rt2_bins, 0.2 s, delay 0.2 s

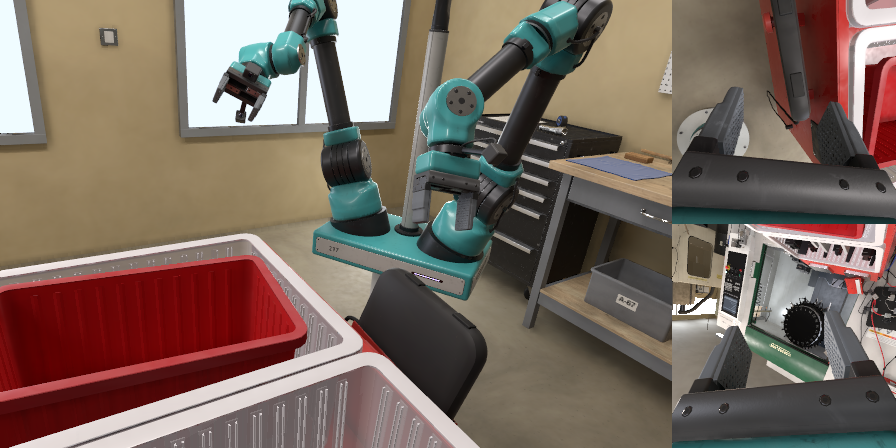R 479 -264 454, 86 33 -38, -48 77 -42, 70. L 566 227 342, 45 18 -88, 64 -74 18, 70. Camera 1297 385 618, -83 -40 -38, -46 88 8

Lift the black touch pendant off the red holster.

0 126 138 129 102 105 131 65 138 129 112 119 124 158 65
